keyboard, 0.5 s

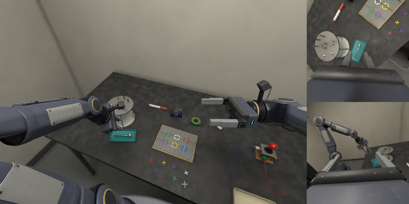R 182 341 310, -99 7 7, 9 22 97, 110. L -160 527 397, 26 89 38, 26 31 -91, 35. Camera 721, 0 70 72, 100 0 0

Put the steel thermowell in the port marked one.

L> d18 f42 w23 k8 e2 j17
